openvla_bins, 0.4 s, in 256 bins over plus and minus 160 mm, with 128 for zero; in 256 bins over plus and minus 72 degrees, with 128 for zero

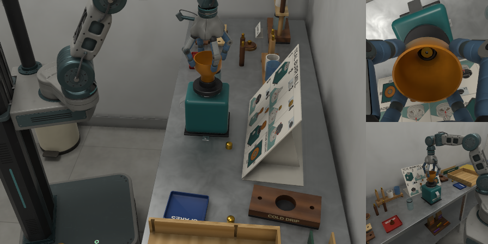R 81 -207 1470, 3 77 64, 94 -24 24, 86, tips 0 -51 157, 52 0 157, 0 54 157, -53 0 157. Base. Camera 1057, -3 -77 -64

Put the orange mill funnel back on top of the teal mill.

128 130 129 128 128 128 113 128 128 128 128 128 128 128 128 128 128 128 128 128 128 128
